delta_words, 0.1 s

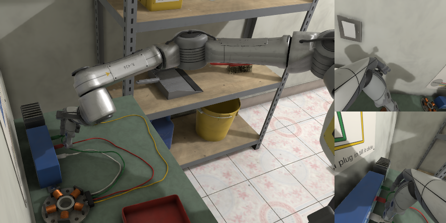R -247 710 705, -32 93 -16, -38 2 92, 18, tips 16 26 122, 17 75 124, 7 47 80, -11 43 71. L 60 428 169, -47 67 58, 76 -3 65, 104, tips 9 10 133, 25 -112 135, 6 -113 135, -11 -113 131. Camera 768, 6 63 78, 100 -10 0

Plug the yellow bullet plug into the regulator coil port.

R right 23 up 4 away 34 cw 1 tipleft 1 close 15t501513497i502488496m500500497r500500498 L right 0 tipaway 0
